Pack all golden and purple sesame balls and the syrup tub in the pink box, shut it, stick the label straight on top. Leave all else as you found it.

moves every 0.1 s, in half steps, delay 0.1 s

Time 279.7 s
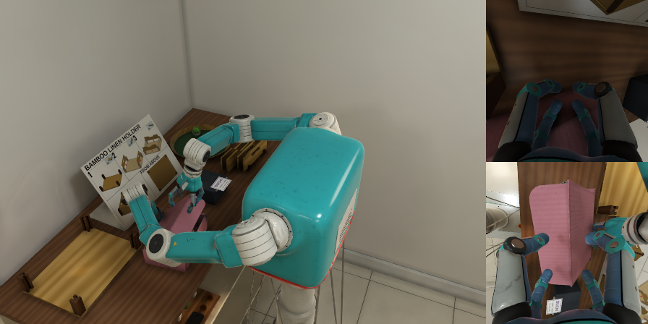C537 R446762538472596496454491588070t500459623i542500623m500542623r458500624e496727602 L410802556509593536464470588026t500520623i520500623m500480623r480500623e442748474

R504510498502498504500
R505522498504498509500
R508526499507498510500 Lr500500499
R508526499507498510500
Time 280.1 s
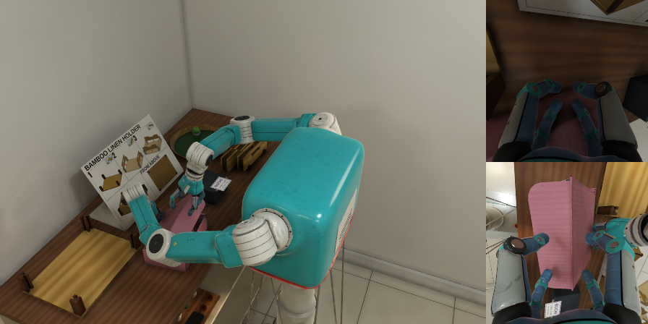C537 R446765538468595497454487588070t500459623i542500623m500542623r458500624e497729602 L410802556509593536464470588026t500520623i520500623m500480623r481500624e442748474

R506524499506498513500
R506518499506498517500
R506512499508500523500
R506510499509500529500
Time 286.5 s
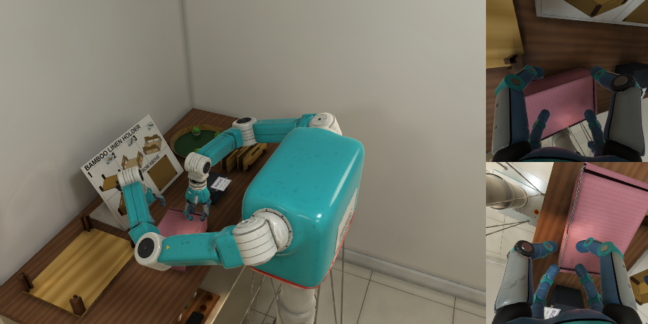C537 R455779542491599495430497571034t500476622i523500622m500523622r476500621e500733605 L411779547509594533464472589088t500551623i550500624m500450623r450500623e435743466

R504508523511464510500t500501500i496500499m500496499r503500500 L514484459497500499500
R505508522511464510500t500514494i479500490m500479490r521500491 L514484459496500500500r499500500
R505508522511464510500t500504499i495500498m500494498r505500498 L515484460
R505508522513464510500t500508497i490500496m500490496r511500496 L515484460496500500500
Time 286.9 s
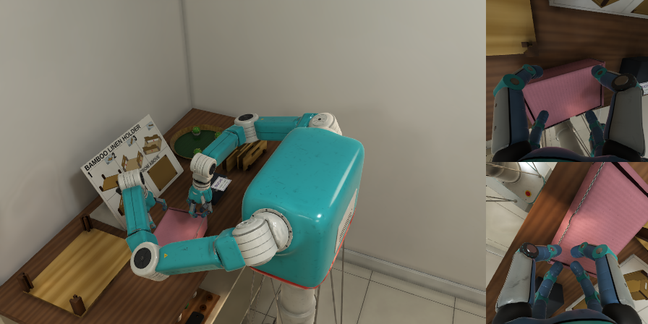C537 R456782547484599499414486549014t500484620i512500618m500512618r487500619e502732609 L413776538508595531464474590090t500552623i551500623m500448623r449500623e434744458

R505506522513466510500t500492504i512500506m500512506r489500505 L514484459
R506506519513466510500t500493503i511500505m500512505e506482517 L514484459497502499500e501508469
R507506521515464509500r490500504e505480515 L514484459497502499500
R505504520517464508500 L512484459496500500500
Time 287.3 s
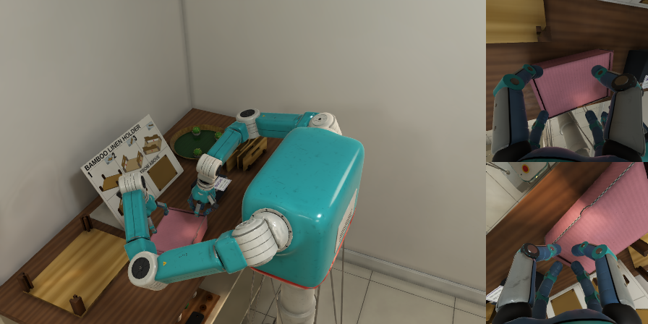C537 R456784551476597504406476524028t500479623i520500623m500519623r480500622e503729613 L416773530509595529465476590090t500552623i551500623m500448623r449500623e434745450

R505504520517466508500m500502500 L512486459
R506504519516466506500 L512484459496500500500
R507504521516466506500 L514484459e495488465
R509504520518466505500 L515484460496500500500e493480459
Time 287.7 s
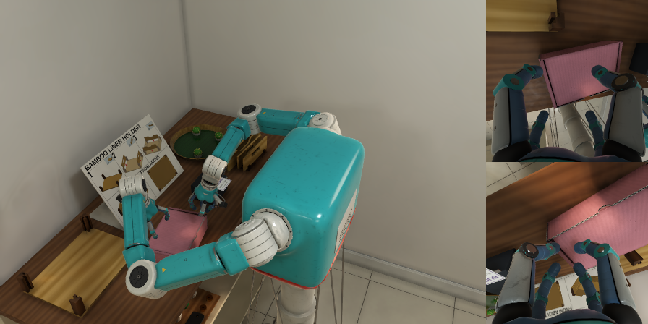C537 R457785556470595508405470495032t500477623i522500623m500523623r478500623e505726616 L418771521509596526464479591090t500552623i551500623m500448623r449500623e434745444

R509504520518466505500 L517486460e495480459
R508504518520466504500 L514484459497500499500e496478458
R509504520520466504500 L514486459496500500500e496474458
R509502520520466504500 L514486459496500500500e498478461
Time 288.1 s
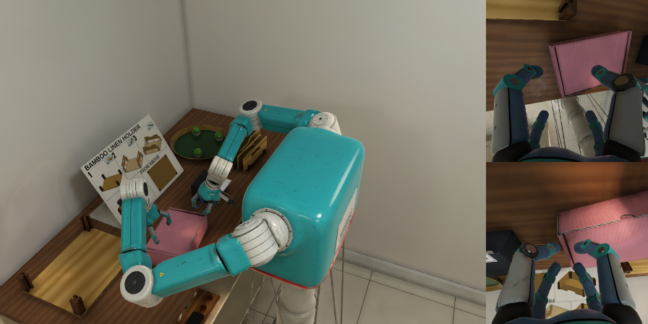C537 R458787561464592513411470467032t500477623i523500623m500523623r478500623e506723619 L421768512509597524464481591090t500552623i551500623m500448623r449500623e432741435

R509502520520468504500 L515484460
R509502520521468504500 L515484460497500499500
R509502520522468501500 L514484459496500500500e503478462
R511502519522468501500 L516486458496500500500e502468455
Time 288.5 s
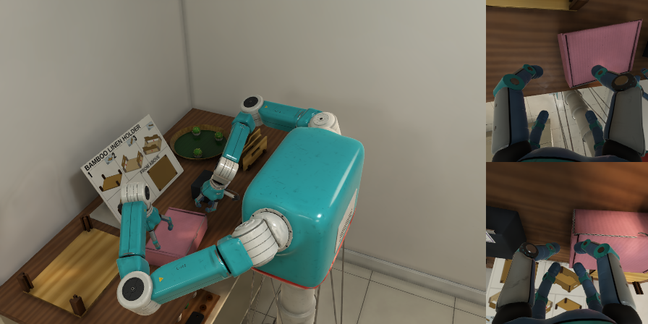C537 R460788565458589517421473445032t500477623i523500623m500523623r478500623e507720621 L424765505508597522464482592090t500552623i551500623m500448623r449500623e433737426

R511500519523468503500 L515486460496500502500e504470459
R512500521523468503500 L515486460496500502500e507484466
R512500521522470501500 L515484460496500500500
R512502521524470500500 L514486459496500500500
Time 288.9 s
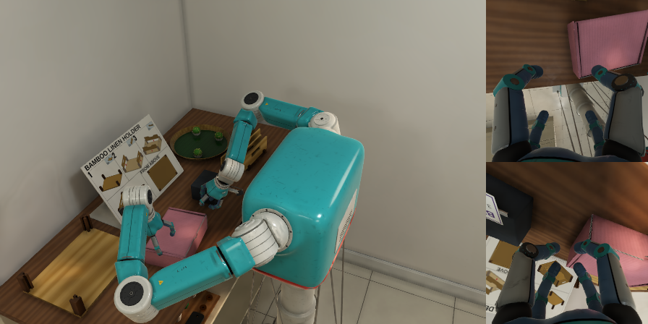C537 R462788570452585521439485422032t500477623i523500623m500523623r478500623e508716623 L427763495508598519464485592090t500552623i551500623m500448623r449500623e433732418

R512500521525470502500 L516486458
R514498522525470502500 L517486460496500502500
R516498521526472499500 L517484460
R515498524526472499500e501478502 L515484460496500500500
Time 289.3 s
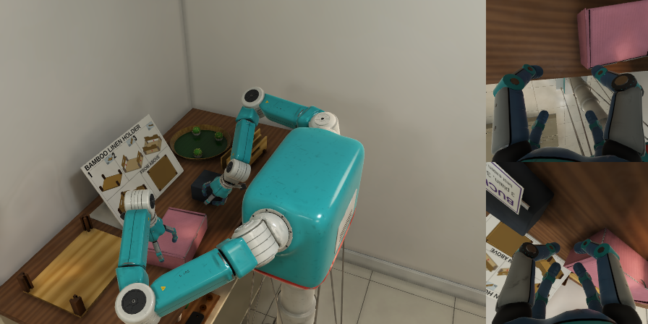C537 R464789575446580525458501409032t500477623i523500623m500523623r478500623e509713624 L430760487507598516464487593090t500552623i551500623m500448623r449500623e436729410

R515498524527472501500e501480502 L517486460496500500500
R518498525527472501500e501478502 L517486460495500502500
R520496526528472499500e503484501 L517488460
R521494528528472499500e506486504 L515486460496500502500
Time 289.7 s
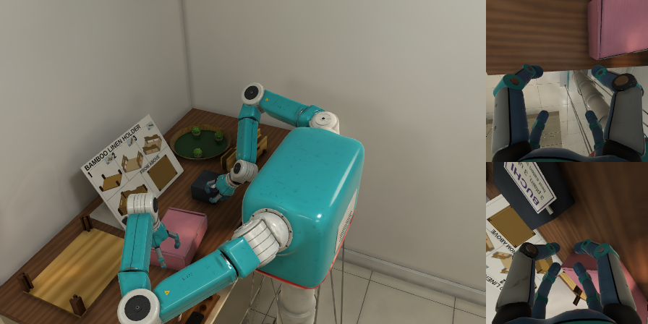C537 R467789580440575529478519404032t500477623i523500623m500523623r477500623e509709624 L433757478506599513464490593090t500552623i551500623m500448623r449500623e439725403

R524494529529474500500e507488506 L517486460496500502500
R525492532529474500500e506482504 L517486460495500502500
R531492534529474500500 L519488459495500502500
R535488539528476503500 L518486461
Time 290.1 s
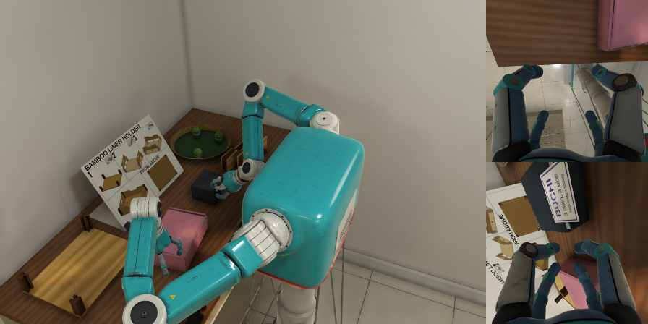C537 R472787587435569531497540408032t500477623i523500623m500523623r477500623e511705626 L436755469504599510464492593090t500552623i551500623m500448623r449500623e444721395

R541488543526480504500 L517488464496502502500
R540484541521484504500e535496530 L513488470
R538484536515488504500e545502537 L510492478496500502500
R525490522e535504528 L506494489
